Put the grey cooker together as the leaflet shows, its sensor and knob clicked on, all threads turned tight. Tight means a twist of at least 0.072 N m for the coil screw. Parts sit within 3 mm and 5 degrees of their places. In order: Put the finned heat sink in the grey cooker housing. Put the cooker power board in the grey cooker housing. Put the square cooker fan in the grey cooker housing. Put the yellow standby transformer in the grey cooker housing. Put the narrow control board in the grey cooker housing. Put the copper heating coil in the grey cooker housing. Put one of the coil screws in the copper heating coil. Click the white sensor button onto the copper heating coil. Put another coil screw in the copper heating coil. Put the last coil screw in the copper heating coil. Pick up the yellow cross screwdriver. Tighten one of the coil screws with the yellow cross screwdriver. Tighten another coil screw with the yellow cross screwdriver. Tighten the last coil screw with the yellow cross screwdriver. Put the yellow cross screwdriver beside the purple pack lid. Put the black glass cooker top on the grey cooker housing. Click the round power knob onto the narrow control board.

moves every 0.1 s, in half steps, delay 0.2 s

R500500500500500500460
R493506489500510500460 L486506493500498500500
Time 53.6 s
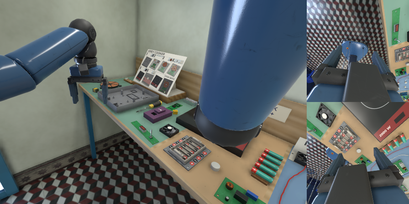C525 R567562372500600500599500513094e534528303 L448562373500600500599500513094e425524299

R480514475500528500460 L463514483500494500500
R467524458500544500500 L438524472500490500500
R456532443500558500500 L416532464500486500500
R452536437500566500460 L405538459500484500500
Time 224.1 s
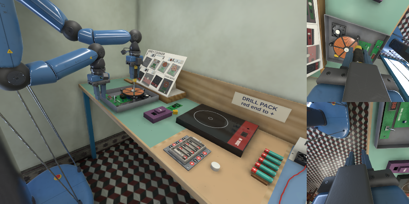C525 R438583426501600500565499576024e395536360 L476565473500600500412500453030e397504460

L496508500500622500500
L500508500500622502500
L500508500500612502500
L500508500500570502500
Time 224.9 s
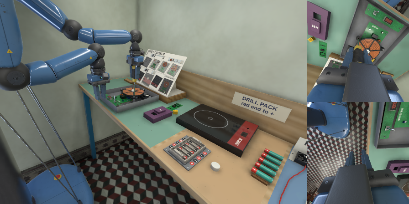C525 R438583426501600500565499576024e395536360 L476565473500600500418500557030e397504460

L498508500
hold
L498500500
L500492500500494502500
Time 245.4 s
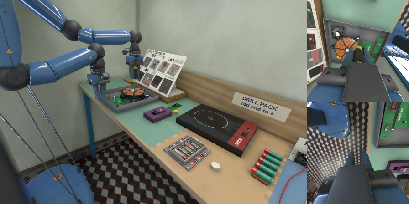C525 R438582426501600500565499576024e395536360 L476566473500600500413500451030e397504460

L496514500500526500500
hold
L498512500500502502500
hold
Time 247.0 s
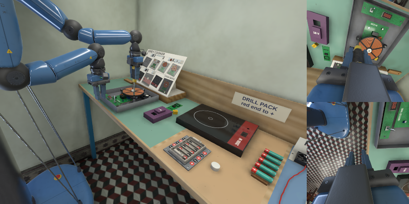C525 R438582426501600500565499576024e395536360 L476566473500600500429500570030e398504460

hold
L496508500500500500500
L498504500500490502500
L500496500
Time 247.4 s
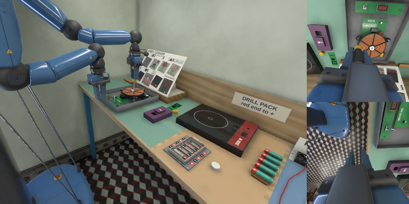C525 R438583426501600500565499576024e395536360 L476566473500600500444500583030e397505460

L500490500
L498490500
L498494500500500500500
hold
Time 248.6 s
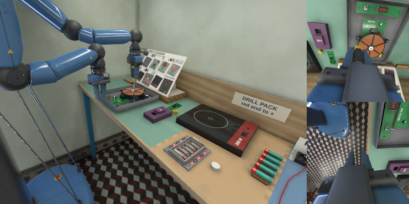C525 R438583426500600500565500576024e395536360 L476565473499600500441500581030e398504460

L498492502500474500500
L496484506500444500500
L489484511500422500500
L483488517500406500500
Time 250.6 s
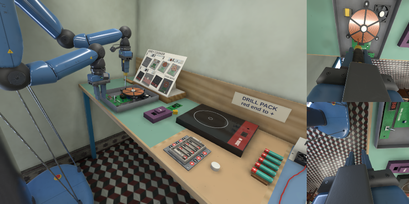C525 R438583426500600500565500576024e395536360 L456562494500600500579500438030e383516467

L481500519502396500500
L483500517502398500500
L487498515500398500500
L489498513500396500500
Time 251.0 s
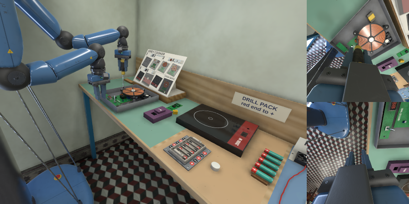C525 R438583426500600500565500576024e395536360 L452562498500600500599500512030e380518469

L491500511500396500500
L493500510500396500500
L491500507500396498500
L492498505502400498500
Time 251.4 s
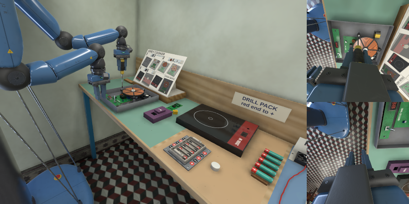C525 R438583426500600500565500576024e395536360 L451562501500600500561500579030e379518470

L495498508500408500500
L498498506500420500500
L496500504500436500500
L496500504500452500500
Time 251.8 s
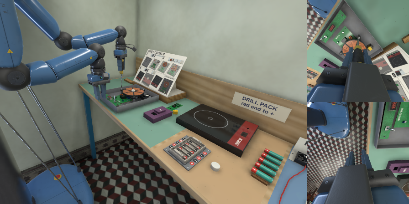C525 R438583426500600500565500576024e395536360 L450562502500600500506500600030e378519470

L498498502500472500500
L500498500
hold
hold
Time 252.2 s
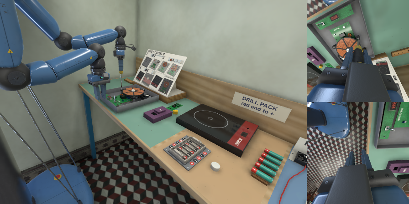C525 R438583426500600500565500576024e395536360 L449562502500600500483500599030e378519470

L502508500
L504516502500502500500
L504514502500512500500
L502510500500524500500
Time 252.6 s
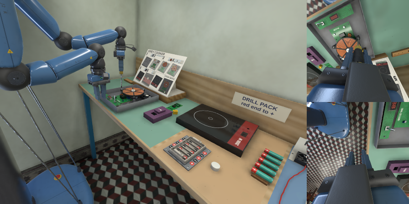C525 R438583426500600500565500576024e395536360 L450564503500600500484500599030e378519470

L500506498500542500500
L500506498500560500500
L500506498500586500500
L500506498500606500500
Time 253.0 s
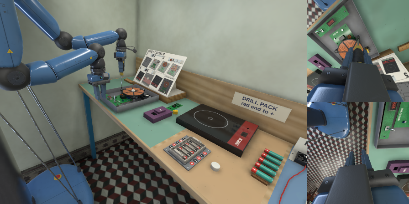C525 R438583426501600500565499576024e395536360 L450565503500600500514500599030e378519471

L498506500498616500500
L498506500498618500500
L498506500498618500500
L498504498500618500500
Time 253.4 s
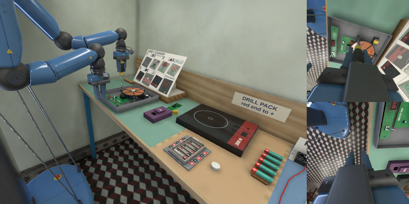C525 R438583426500600500565500576024e395536360 L450565502500600500583500555030e378519470

L498504498500618500500
L498504498500618500500
L498504502498618500500
L496504502498618500500
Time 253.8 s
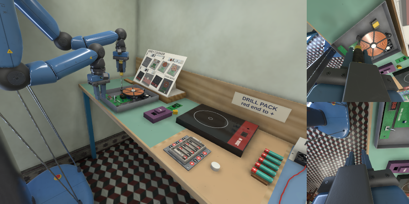C525 R438583426500600500565499576024e395536360 L449565502500600501591500459030e377519470

L498504502498616500500
L500504500500616502500
L500504500500618502500
L498504502500618500500
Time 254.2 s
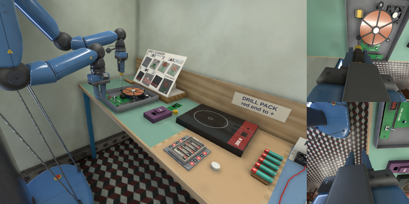C525 R438583426500600500565499576024e395536360 L449565503500600500537500407030e377519470

L498504500500618500500
L502504500500618502500
L502504502500618502500
L498504500500618500500
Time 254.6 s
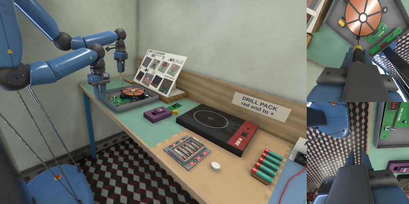C525 R438583426500600500565499576024e395536360 L449565503500600501451501413030e377519470

L500504500500618500500
L502504500500618502500
L502504500500618502500
L500504500500610500500
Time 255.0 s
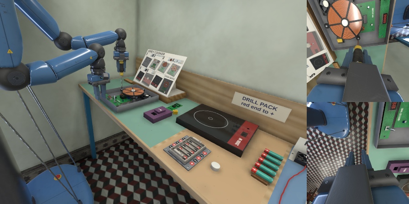C525 R438583426500600500565499576024e395536360 L450565503500600500401500483030e378519471

L500504500500568500500
L500504500500524500500
hold
R500500500
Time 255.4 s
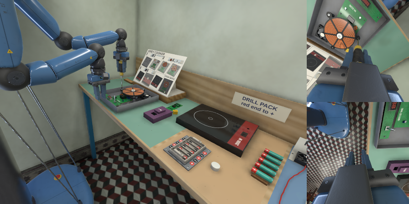C525 R438583426500600500565499576024e395536360 L450565503500600500406500535030e378519471

L500502500
L500496500
L500490500500492500500
L500490502500452500500
L498494502500410500500
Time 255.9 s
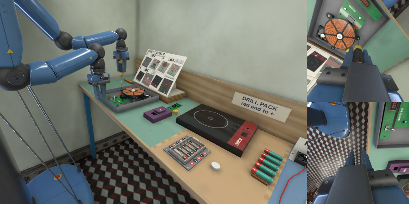C525 R438583426500600500565500576024e395536360 L450564503500600500406500533030e378519471

L496498500500390500500
L498500500500388500500
L498500500500388500500
L498498500500388500500
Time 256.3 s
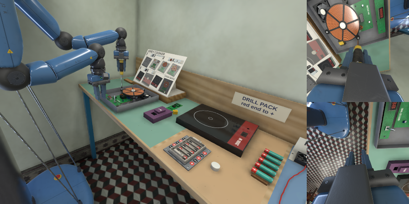C525 R438583426500600500565500576024e395536360 L450564503500600500413500450030e378519471

L498498500500388500500
L498498498500386500500
L498500498500386500500
L498500498500388500500
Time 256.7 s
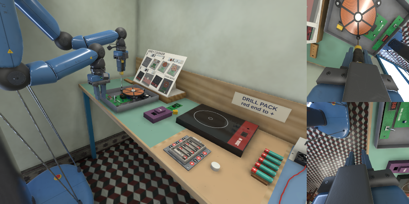C525 R438583426500600500565500576024e395536360 L449564503500600500471500404030e378519471

L498498498500388500500
L500498498500388500500
L500500498500388500500
L500500498500386500500
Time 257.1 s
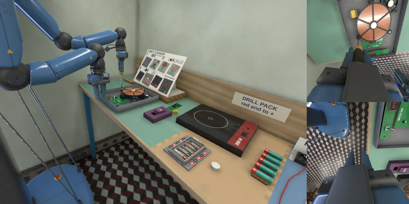C525 R438583426500600500565500576024e395536360 L449564503500600500553500415030e377519471

L500498498500386500500
L502498498500388500500
L502498500500388500500
L502498498502386500500
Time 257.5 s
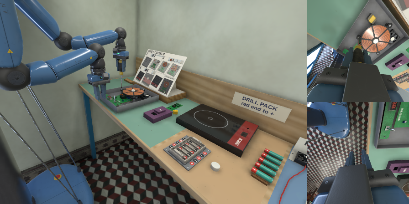C525 R438583426500600500565500576024e395536360 L449564503500600500599500484030e378519470

L502498498502386500500
L500500500500388498500
L500500500500388498500
L500500500500396500500
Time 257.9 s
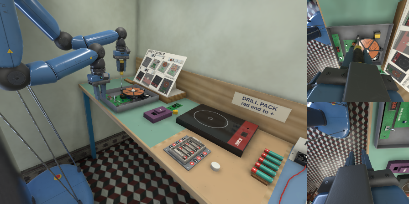C525 R438583426500600500565500576024e395536360 L450564502500600500576500565030e378519470

L500504500500434500500
L500508500500480500500
L500508500500520500500
L500508498500548500500
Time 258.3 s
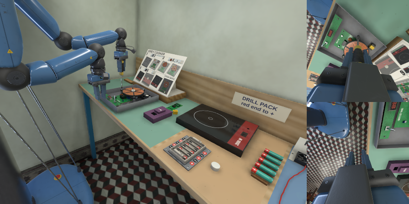C525 R438583426500600500565500576024e395536360 L450565503500600500536500593030e378519470

L498506498500580500500
L498506498500606500500
L498506500498618500500
L500506500498620502500
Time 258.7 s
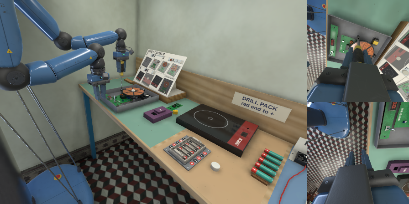C525 R438583426501600500565499576024e395536360 L450565502500600501586499550030e377519470

L500506500498620502500
L496506498500622500500
L496506500498620500500
L496506502498620500500
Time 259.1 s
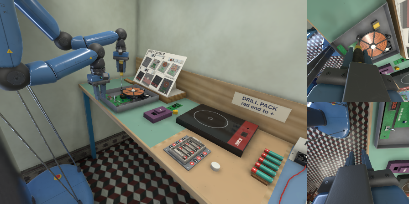C525 R438583426500600500565500576024e395536360 L449565502500600501593500463030e377519470

L500506502498620502500
L500506500500620502500
L496506500500620500500
L496506500500622500500
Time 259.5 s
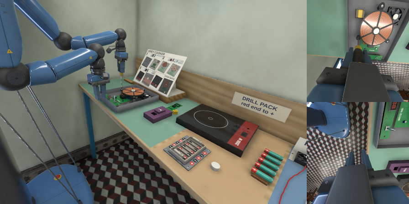C525 R438583426500600500565499576024e395536360 L449565503500600501530500404030e377519470

L500506500500622502500
L500506502500620502500
L500508504498620502500
L502508504498620502500
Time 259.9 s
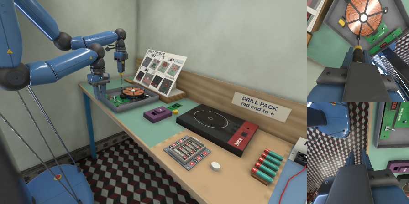C525 R438583426500600500565499576024e395536360 L449565503501600501453501412030e377519470

L502508500500620502500
L500508500500620500500
L500508500500620500500
L500508500500612500500
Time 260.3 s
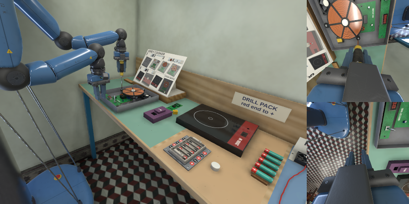C525 R438583426500600500565499576024e395536360 L450565503500600500400500493030e378519471

L500508500500572500500
hold
hold
hold
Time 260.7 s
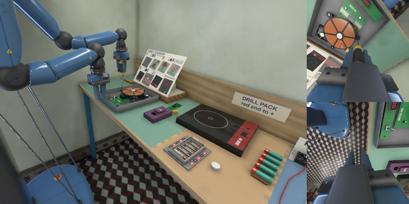C525 R438583426501600500565499576024e395536360 L450565503500600500406500535030e378519471

L498498500
L498492500500494500500
L498492502500454500500
L500494502500410500500
L498496500500392500500
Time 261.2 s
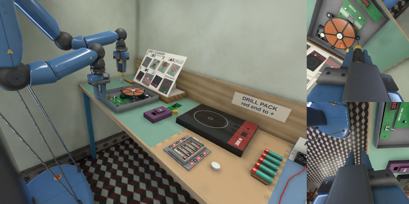C525 R438583426500600500565500576024e395536360 L450564503500600500404500529030e378519471

L496498500500388500500
L496500500500388500500
L498500500500388500500
L498498498500388500500
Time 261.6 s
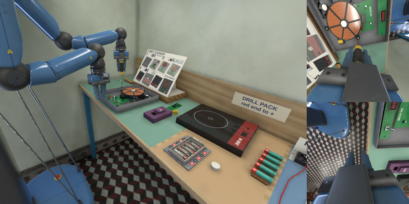C525 R438583426500600500565500576024e395536360 L449564503500600500419500441030e377519471

L498498498500386500500
L498500498500386500500
L498500498500388500500
L500498498500388500500
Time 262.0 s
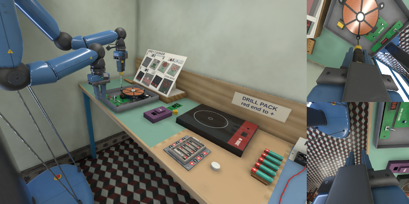C525 R438583426500600500565500576024e395536360 L449564503500600500481500402030e377519471

L500498498500386500500
L500498498500386500500
L500500496500388500500
L502500498500388500500
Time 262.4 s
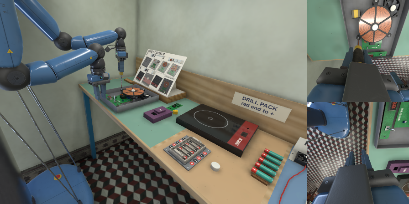C525 R438583426500600500565500576024e395536360 L449564503500600500562500421030e377519470

L502500498500388500500
L502498500500386500500
L502498500500386500500
L500498500500388498500
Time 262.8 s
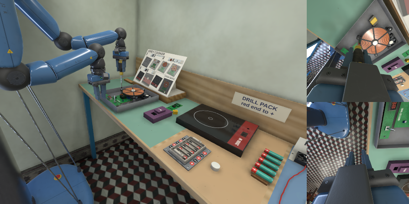C525 R438583426500600500565500576024e395536360 L449564502500600500600500506030e378519470

L500498500500388498500
L500500500500388500500
L500500500500394500500
L502504500500434500500
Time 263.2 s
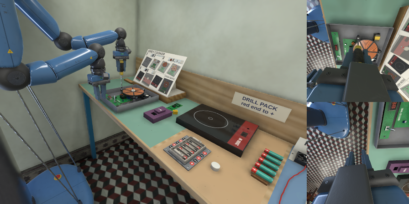C525 R438583426500600500565500576024e395536360 L450564503500600500561500579030e378519470

L500508500500482500500
L500508500500520500500
L500508498500548500500
L498508498500580500500
